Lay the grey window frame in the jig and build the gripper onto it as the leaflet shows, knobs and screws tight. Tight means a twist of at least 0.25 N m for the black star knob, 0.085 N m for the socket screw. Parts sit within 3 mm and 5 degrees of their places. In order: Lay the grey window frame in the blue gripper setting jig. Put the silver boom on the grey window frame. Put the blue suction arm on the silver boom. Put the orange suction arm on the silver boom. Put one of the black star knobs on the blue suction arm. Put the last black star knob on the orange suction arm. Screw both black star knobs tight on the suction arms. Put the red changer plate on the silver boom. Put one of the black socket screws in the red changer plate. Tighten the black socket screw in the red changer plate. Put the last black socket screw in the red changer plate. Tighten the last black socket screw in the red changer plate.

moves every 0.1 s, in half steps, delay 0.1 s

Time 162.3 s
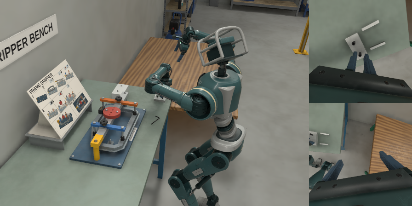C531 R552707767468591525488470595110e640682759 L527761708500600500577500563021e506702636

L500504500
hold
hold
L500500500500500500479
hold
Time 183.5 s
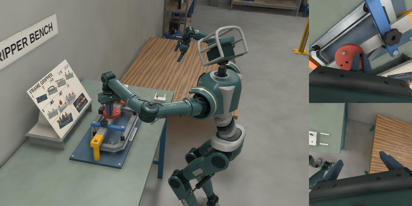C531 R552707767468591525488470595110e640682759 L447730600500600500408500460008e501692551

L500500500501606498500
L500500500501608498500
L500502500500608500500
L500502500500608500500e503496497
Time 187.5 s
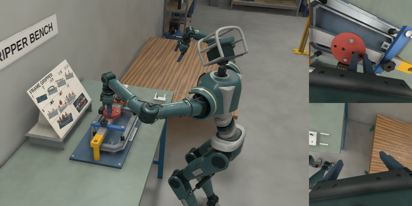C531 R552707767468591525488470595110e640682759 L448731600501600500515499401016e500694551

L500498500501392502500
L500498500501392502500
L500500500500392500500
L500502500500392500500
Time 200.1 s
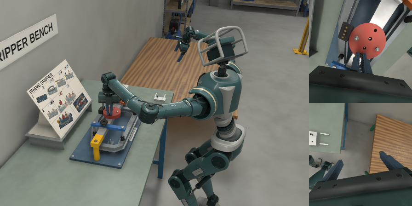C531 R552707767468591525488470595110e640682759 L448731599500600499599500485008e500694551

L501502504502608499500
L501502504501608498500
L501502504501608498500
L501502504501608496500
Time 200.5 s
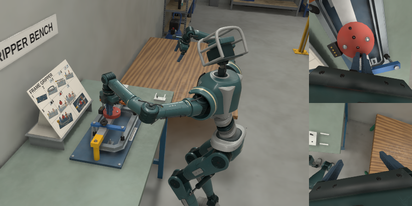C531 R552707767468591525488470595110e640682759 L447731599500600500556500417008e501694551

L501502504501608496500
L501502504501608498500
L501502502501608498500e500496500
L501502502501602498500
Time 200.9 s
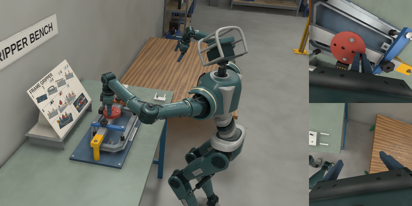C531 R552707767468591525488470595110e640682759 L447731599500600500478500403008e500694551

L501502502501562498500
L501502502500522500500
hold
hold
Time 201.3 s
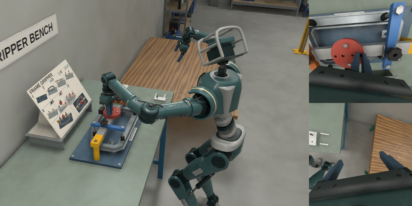C531 R552707767468591525488470595110e640682759 L447731599500600500451500413008e500694551

L501502502501500498514
L501502502501500498508
hold
hold
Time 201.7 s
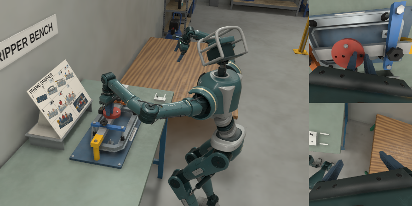C531 R552707767468591525488470595110e640682759 L448731600501600500451501413016e500694551

L500498500499492502500
L500498500499454502500
L500500500500412500500
L501500498500394500500
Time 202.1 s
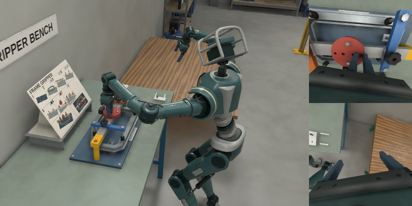C531 R552707767468591525488470595110e640682759 L448731600501600500494500400016e500694551

L500500500499392502500
L500500500499392502500e502492499
L500502500500392500500
L500500500500392500500
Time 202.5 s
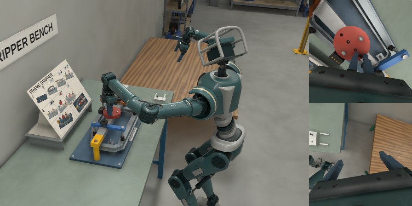C531 R552707767468591525488470595110e640682759 L448731600501600500561500421016e500694551

L500500500499392502500
L500500500499392502500
L500500500499392502500
L500500500499392502500
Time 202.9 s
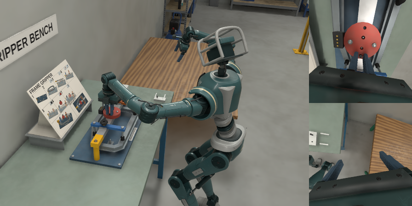C531 R552707767468591525488470595110e640682759 L448731600501600500600499491016e500694551

L500500500499392502500e502492499
L500500500499394502500
L500498500501394502500
L500500500501392502500
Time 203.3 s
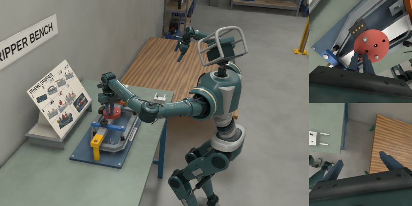C531 R552707767468591525488470595110e640682759 L448731600500600500575500566016e501693551

L500502500499390502500
L500500500500392500500
L500500500500394500500
L500500500499392502500
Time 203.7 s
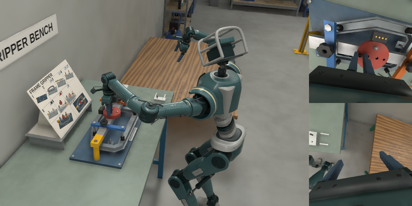C531 R552707767468591525488470595110e640682759 L448731600501600500502500600016e500694551

L500500500499392502500e503496497
L500500500499392502500
L500500500499392502500
L500500500500392500500
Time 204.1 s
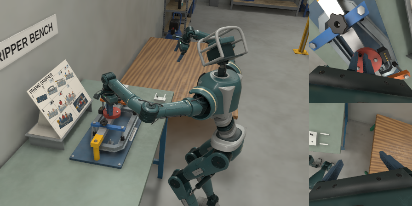C531 R552707767468591525488470595110e640682759 L448731600500600500421500562016e501693551

L500500500500392500500
L500500500499392502500e502492499
L500500500499392502500
L500500500499392502500
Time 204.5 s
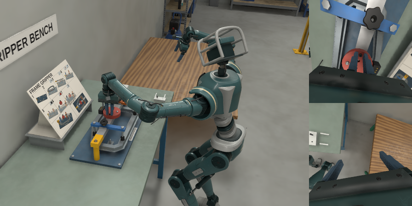C531 R552707767468591525488470595110e640682759 L448731600500600500401500484016e501692551

L500500500499400502500
L500500500500438500500
hold
hold
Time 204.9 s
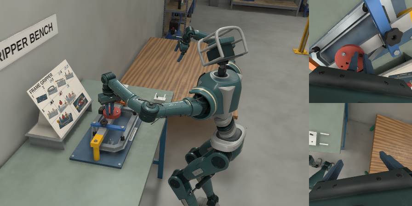C531 R552707767468591525488470595110e640682759 L448731600501600500414501449016e501693551

L500500500500500500484
hold
hold
hold
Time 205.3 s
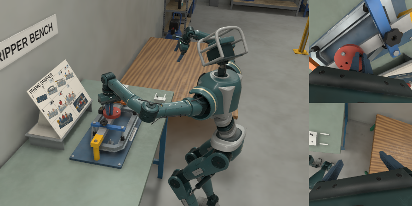C531 R552707767468591525488470595110e640682759 L447731600501600500414500448009e501693551

hold
hold
L500500500500546500500
L502500501501592498500
L500500500501606498500
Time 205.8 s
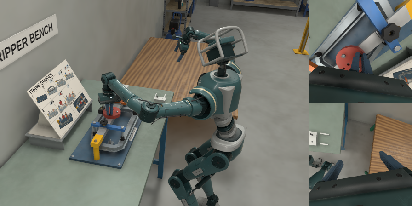C531 R552707767468591525488470595110e640682759 L448731600501600500400501490009e501693551

L500500500501608498500e500498500
L500500500501608498500
L500500500501608498500
L500500500501606498500
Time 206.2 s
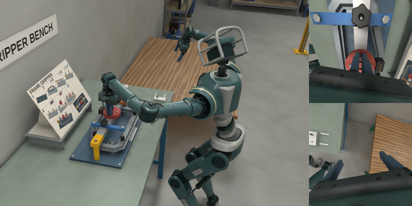C531 R552707767468591525488470595110e640682759 L448731600501600500419501559009e501693551

L498500501501606498500
L498500501501608498500e499498502
L498500501500608500500
L498500501502608501500
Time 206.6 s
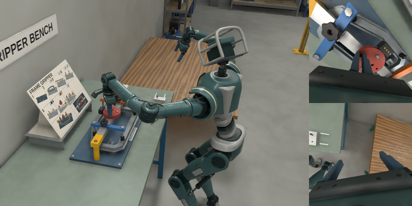C531 R552707767468591525488470595110e640682759 L448731599501600499498501600009e500693551

L498500501502608499500
L497500503501608498500
L497500503500610500500e499494502
L499500504502608501500
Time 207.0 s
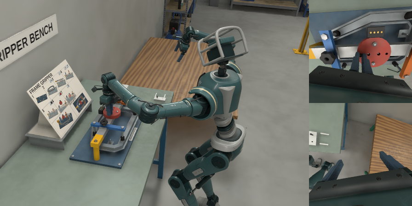C531 R552707767468591525488470595110e640682759 L448731599501600499564500576009e500693551

L499500504502606499500
L499500504502608499500
L499500504502610499500
L499500504501608498500
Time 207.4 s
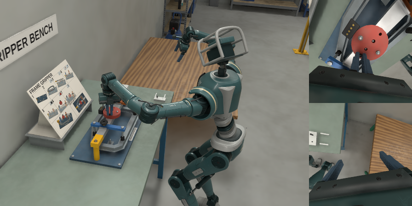C531 R552707767468591525488470595110e640682759 L448731599500600500600500495009e500694551

L501500504501608498500
L501500504501608498500e499494502
L501500504501608498500
L501500504501608498500
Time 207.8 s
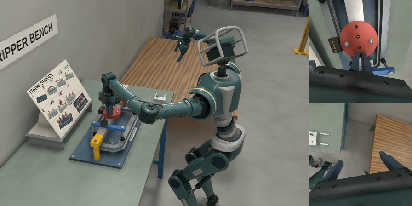C531 R552707767468591525488470595110e640682759 L448731599500600499572500430009e501694551

L501500502501608498500
L499500502501610498500
L498500501501610498500
L499500504501608498500
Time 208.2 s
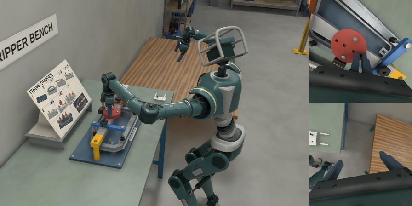C531 R552707767468591525488470595110e640682759 L448731599501600500488500401009e500695551

L499500502501600498500e499494502
L499500502500564500500
L501500502500522500500
L501500502500504500500
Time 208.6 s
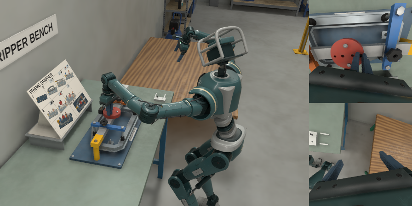C531 R552707767468591525488470595110e640682759 L447731599500600500452500412009e500694551

hold
L501500502500500500515
L501500502500500500507
hold
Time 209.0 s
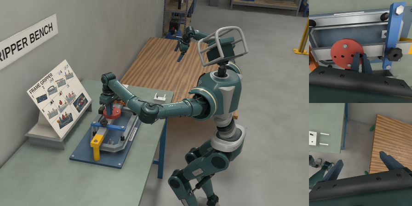C531 R552707767468591525488470595110e640682759 L448731600500600500451500413016e500694551

L500500500
L500500500500492500500
L500500500500454500500
L500500500500416500500
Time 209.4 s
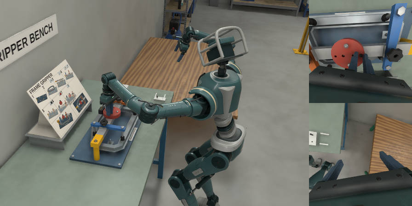C531 R552707767468591525488470595110e640682759 L448731600500600500464500407016e500694551

L501500498500398500500
L501500498499404502500
L500500500499440502500
hold
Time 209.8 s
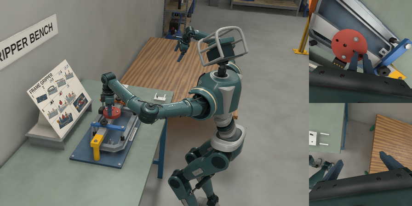C531 R552707767468591525488470595110e640682759 L448731600501600499528499404016e500694551

L500500500500496500500
L498500499500500500484
hold
L500500500
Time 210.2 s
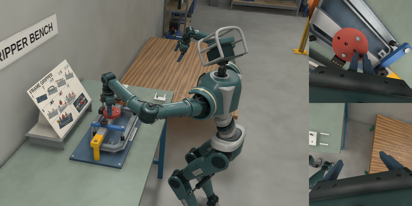C531 R552707767468591525488470595110e640682759 L448731599501600499529499404008e500694551

L499500502502500501500
hold
hold
L499500502500528500500
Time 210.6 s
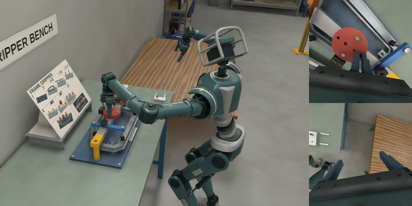C531 R552707767468591525488470595110e640682759 L448731599501600500529500404008e500694551

L499500502500556500500
L499502502500572500500
L499502502501572498500e499492502
L499502502501548498500
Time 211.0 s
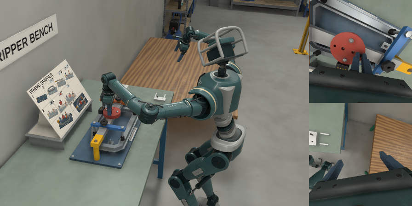C531 R552707767468591525488470595110e640682759 L447731599501600500482500402008e500694551

hold
L501502502500504500500
hold
L501502502500500500514
hold
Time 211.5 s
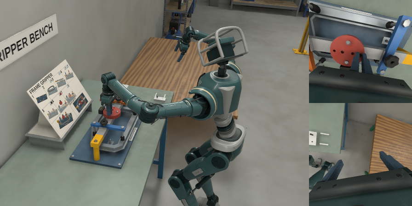C531 R552707767468591525488470595110e640682759 L447731599500600500475500403008e500694551

hold
hold
hold
hold
hold
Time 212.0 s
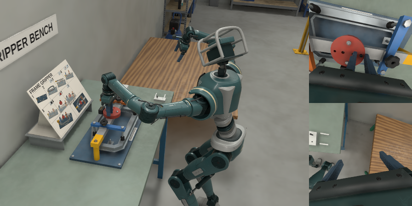C531 R552707767468591525488470595110e640682759 L448731600501600500475500403022e500694551

L500490500
L501480502
L509468513500494500500
L517464528500486500500
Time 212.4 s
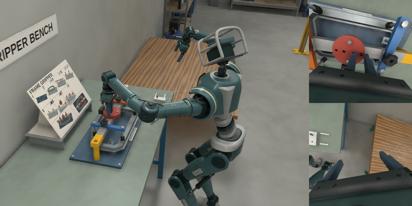C531 R552707767468591525488470595110e640682759 L448727601501600500477500403022e500692552

L526472545500476500500
L537484559500468500500
L541492566500464500500
L542496569499464502500
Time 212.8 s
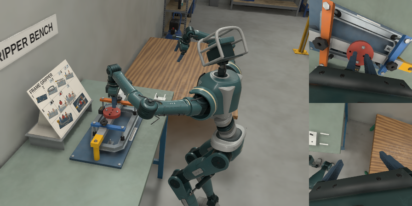C531 R552707767468591525488470595110e640682759 L457722615500600500502500400022e498690556

L542498569500464500500
L542498569502464501500
L542500569502464501500
L542504569500462500500
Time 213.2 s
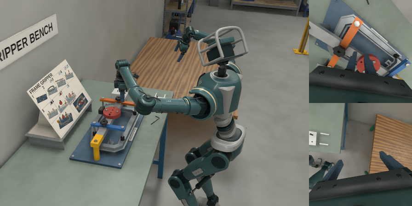C531 R552707767468591525488470595110e640682759 L467722630500600500530500404022e495689564

L542510569500462500500e488490542
L542514569502464501500e490488541
L542518569502464501500
L542520569500464500500
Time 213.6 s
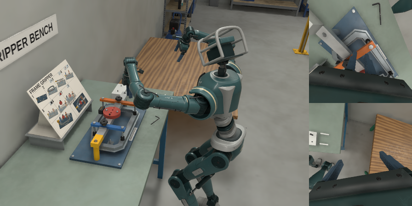C531 R552707767468591525488470595110e640682759 L475725643500600500552500415022e493687573

L542520569500464500500
L542522569502462501500
L542522569502462501500
L542522569502464501500
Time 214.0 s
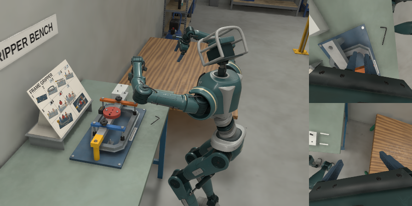C531 R552707767468591525488470595110e640682759 L486730661500600500576500435022e492686586

L542524569502464501500e501494561
L542526569500464500500
L542524569500464500500
L542526569502464501500
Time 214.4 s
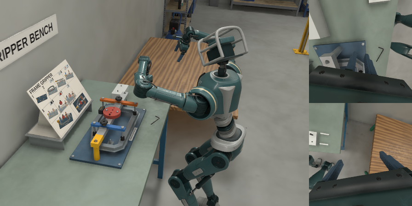C531 R552707767468591525488470595110e640682759 L494735674501600499590499456022e493686600

L542526569502464501500
L541526566502462501500
L542528569501462502500
L542530569499464502500
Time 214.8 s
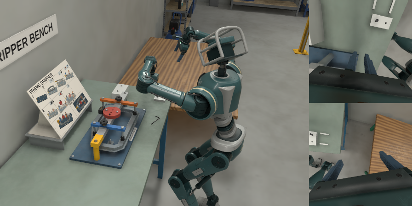C531 R552707767468591525488470595110e640682759 L505742691500600499599500486022e496688615

L542530569502464501500
L542530569502464501500
L540532564502466501500
L535532556502472501500
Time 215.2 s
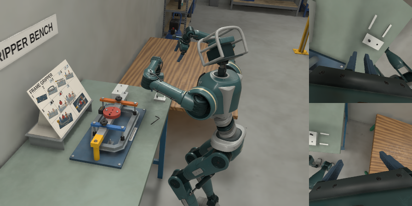C531 R552707767468591525488470595110e640682759 L513748704500600500599500510022e503691630

L524532538502480501500
L513530520500488500500
L503522509
L501514502
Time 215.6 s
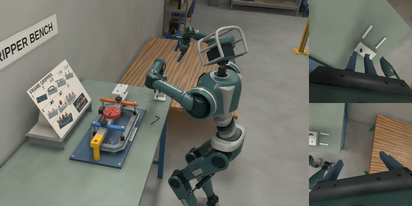C531 R552707767468591525488470595110e640682759 L517754710500600499598500521022e507694636

hold
hold
L500500500
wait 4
L500504500
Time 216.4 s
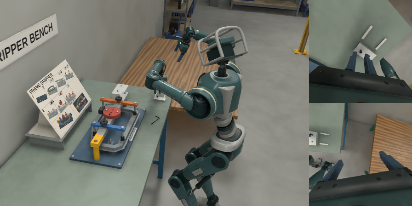C531 R552707767468591525488470595110e640682759 L517755710500600499598500520022e507695636

L501508502
L501516502
L501520502
L500522500
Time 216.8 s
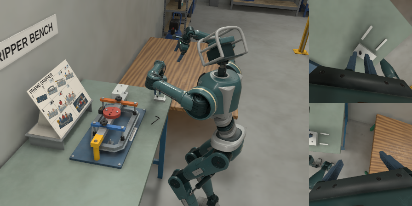C531 R552707767468591525488470595110e640682759 L517758710500600499598500520022e507696637

L500522500
L500516500
L500506500502500501500
L500502500
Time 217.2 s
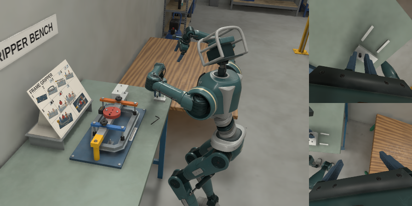C531 R552707767468591525488470595110e640682759 L517762710500600500598500520022e507698637

hold
hold
L500500500500500500478
hold
hold
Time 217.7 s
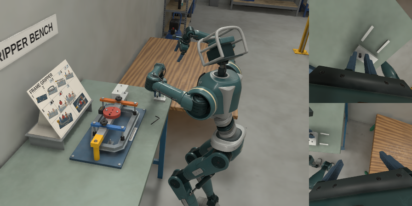C531 R552707767468591525488470595110e640682759 L517762710500600500598500520011e507698637

hold
hold
hold
hold
